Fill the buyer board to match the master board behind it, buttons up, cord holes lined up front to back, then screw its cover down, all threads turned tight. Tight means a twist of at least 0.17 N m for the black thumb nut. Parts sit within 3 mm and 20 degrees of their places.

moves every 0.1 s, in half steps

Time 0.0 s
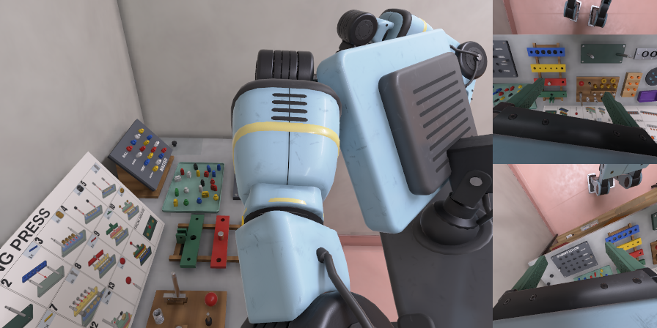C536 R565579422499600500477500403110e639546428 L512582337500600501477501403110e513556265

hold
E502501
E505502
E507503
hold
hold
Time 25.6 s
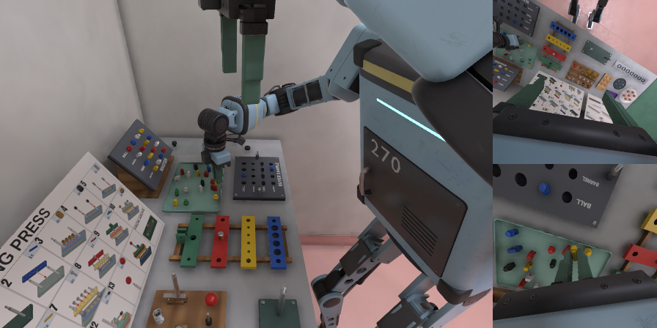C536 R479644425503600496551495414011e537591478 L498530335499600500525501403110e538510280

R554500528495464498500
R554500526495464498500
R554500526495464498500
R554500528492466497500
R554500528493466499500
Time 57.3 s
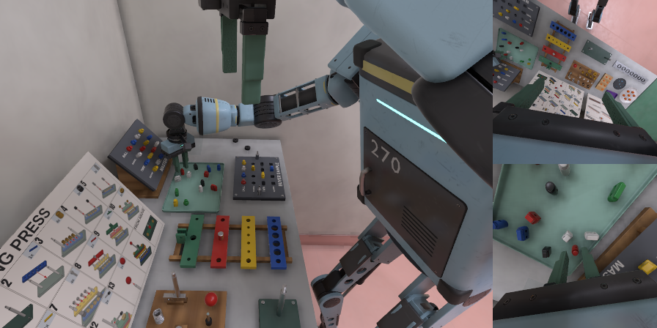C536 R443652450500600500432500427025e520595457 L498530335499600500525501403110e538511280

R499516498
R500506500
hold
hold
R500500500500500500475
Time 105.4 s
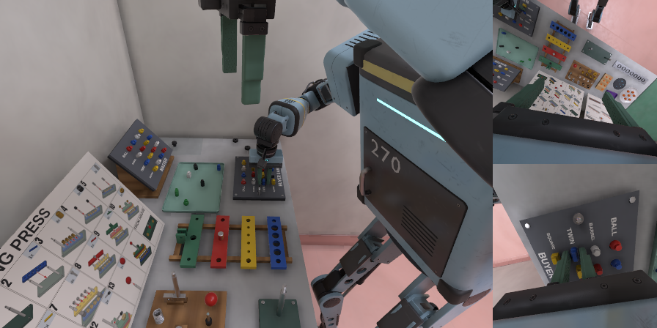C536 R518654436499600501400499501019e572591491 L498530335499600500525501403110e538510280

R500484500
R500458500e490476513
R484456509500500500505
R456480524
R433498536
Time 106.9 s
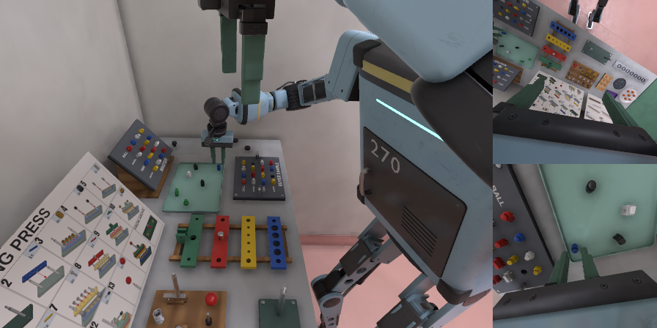C536 R476649458500600500400500503024e549592485 L498530335499600500525501403110e538511280

R500500500
hold
R500510500
R500524500
R500530500
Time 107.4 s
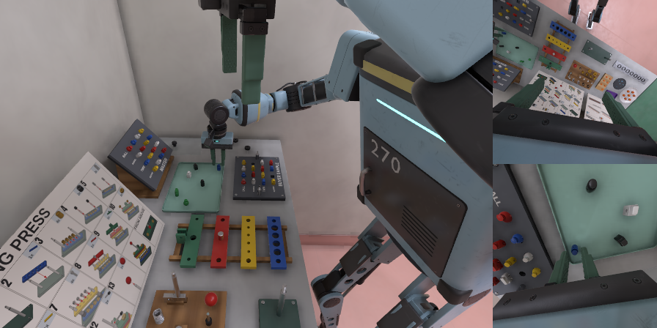C536 R476650458500600500400500503024e549593484 L498530335499600500525501403110e538511280

R500522500
R500512500
hold
hold
R500500500500500500476
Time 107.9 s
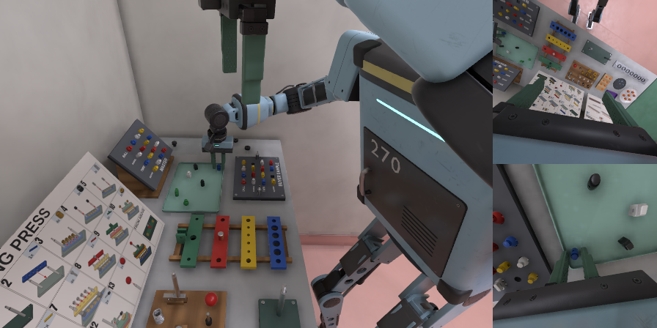C536 R476655458500600500400500503024e549594483 L498530335499600500525501403110e538511280

hold
hold
hold
R500494500500498500500
R500462500500492500500
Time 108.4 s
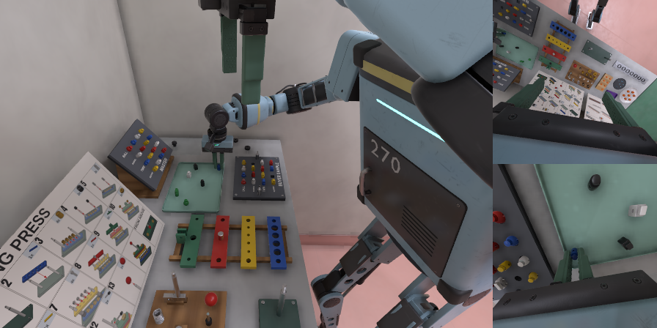C536 R476654458500600500400500503012e549594483 L498530335499600500525501403110e538511280

R502434499497486499500
R513450501497476497500
R524482505497468497500
R531498507496466495500
R535498505494464496500
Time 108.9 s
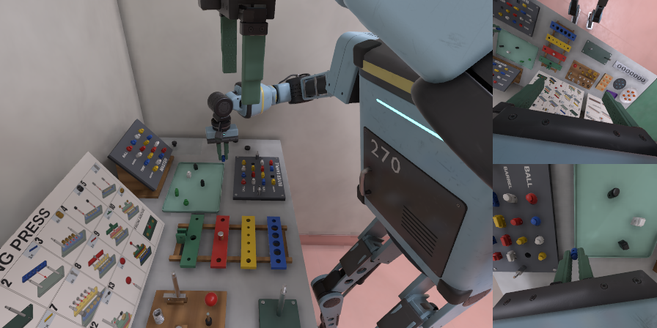C536 R482644460502600497403502475012e551586489 L498530335499600500525501403110e538511280

R535498507495464498500
R536498509495464498500
R535500507495466498500e522460521
R535500507495466498500
R535500507495466498500
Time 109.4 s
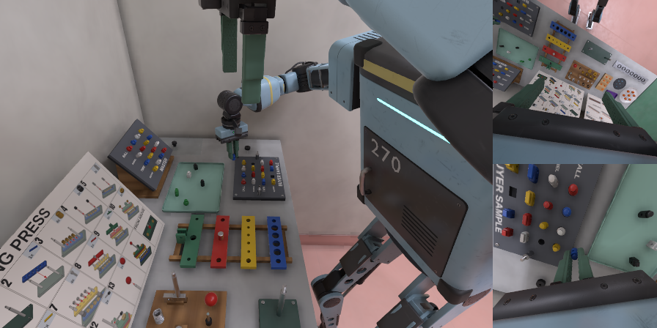C536 R491644462505600494417501444012e557576495 L498530335499600500525501403110e538510280

R535502507493466499500
R535500507493464499500
R535500507493464499500
R535500507493466499500
R535500507493466499500
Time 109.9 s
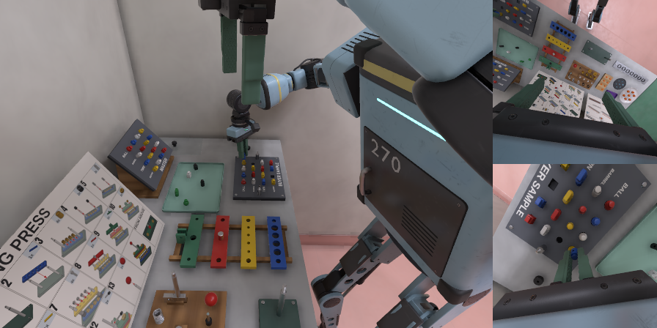C536 R500644464508599490437498422012e565574497 L498530335499600500525501403110e538510280

R535500507493466499500
R533502508494466500500
R531502507494466500500
R526504505494466500500
R513520501494472500500
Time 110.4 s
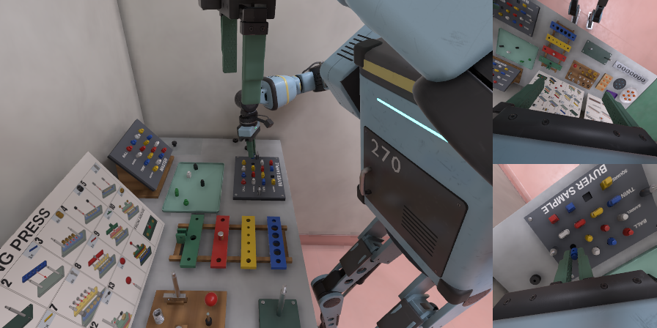C536 R509645466512598487469492405012e574577497 L498530335499600500525501403110e538510280

R504534500496480500500
R500526500498490501500
R498510501
hold
hold
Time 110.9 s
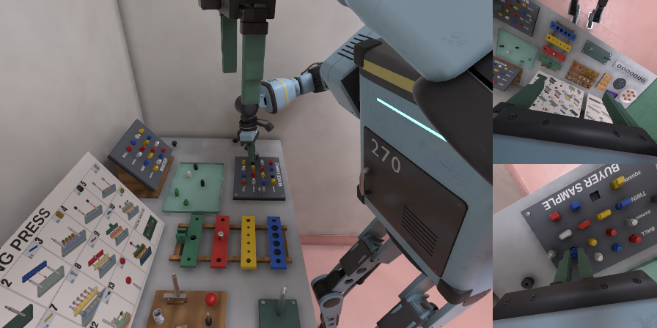C536 R509650466513598487475490404012e573577497 L498530335499600500525501403110e538510280

R502508499
R501516502500502500500
R498514505
R494506507501502502500
R497504503507500508500
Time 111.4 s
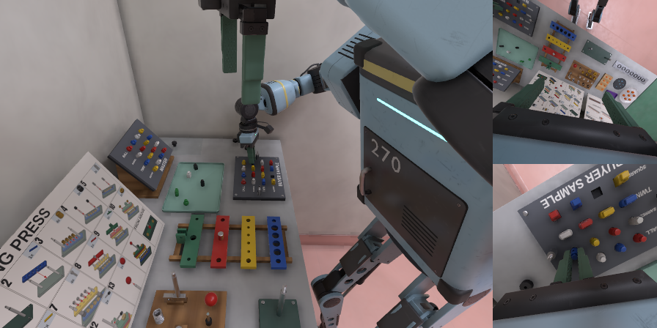C536 R509652466513598486474490404012e573577497 L498530335499600500525501403110e538510280

R498506501515500516500
R500508500518500518500
R502508499518500518500
R501504497512500513500
hold
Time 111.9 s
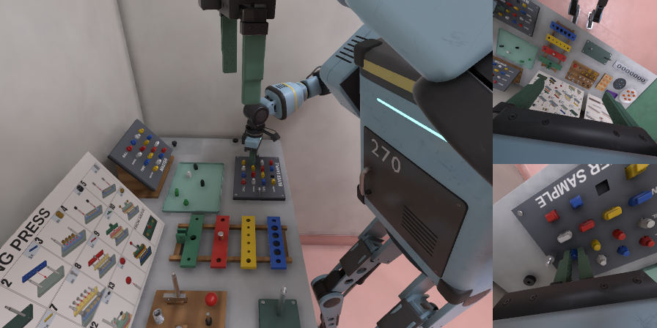C536 R509654466498600500475500403012e578579497 L498530335499600500525501403110e538510280

hold
hold
R500502500500500500510
R500502500500500500509
hold
hold
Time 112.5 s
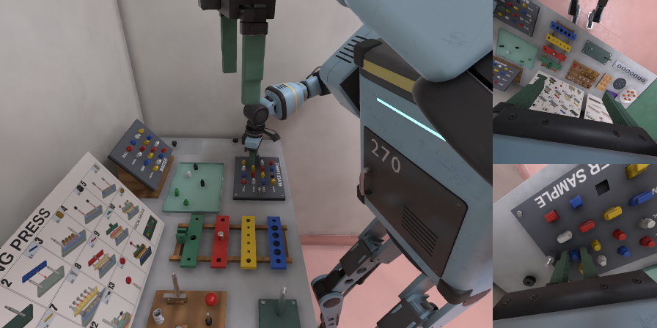C536 R509654466498600500475500403021e578579497 L498530335499600500525501403110e538510280

R500484500
R500458500
R483458494500500500505
R450482484499498498500
R436498481501496497500e408458507
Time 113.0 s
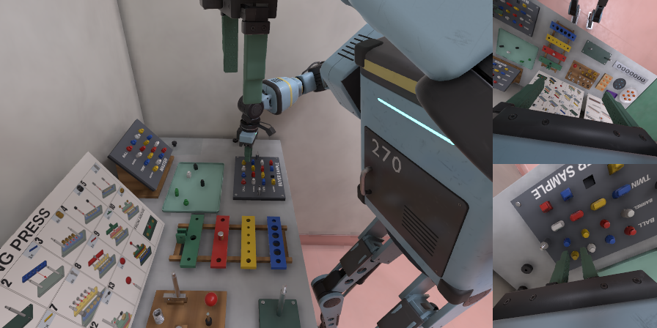C536 R502647464499600500476500403021e573576497 L498530335499600500525501403110e538510280

R444500484e422452506
R459500489
R464500491e458492493
R461502490e473526487
R454502487499498503500e478560477
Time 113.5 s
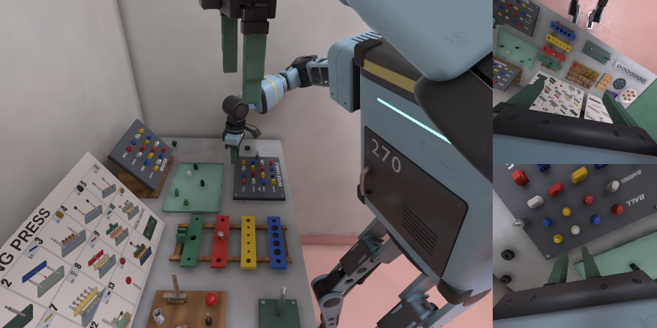C536 R492647460499600501476500403026e557571496 L498530335499600500525501403110e538510280

R441502483500496500500e474586463
R433502480500496500500e461590451
R423500475501496502500e446572446
R411500472500496500500
R399498470500496500500
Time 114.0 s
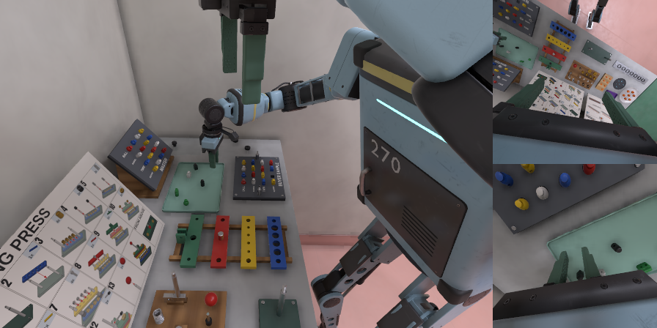C536 R470648453500600500480500402026e544592483 L498530335499600500525500403110e538511280

R398498468501496502500
R406502471501496502500
R419506475501496502500
R444506484
R474504493
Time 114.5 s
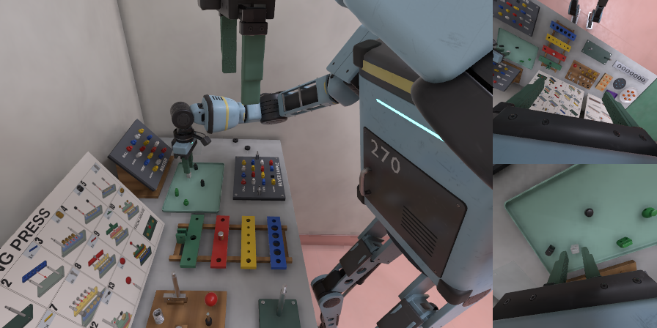C536 R449649446500600500484500401026e525595465 L498530335499600500525501403110e538511280

hold
R501500502500500500500
R501500502
hold
R501512502
